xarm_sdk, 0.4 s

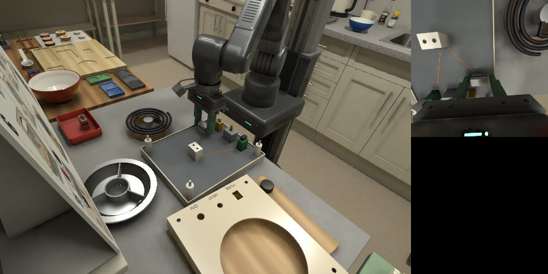R 447 88 900, 0 0 -100, -2 -100 0, 46. Base. Camera 841 507 1345, -53 -55 -65, -76 65 8
arm.set_servo_cartesian([447.1, 88.4, 900.5, 180.0, -0.1, -1.1])
arm.set_gripper_position(353)
base.move(0.0, 0.0, 0.0)

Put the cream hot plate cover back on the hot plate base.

arm.set_servo_cartesian([447.4, 90.8, 935.0, 180.0, -0.1, -0.6])
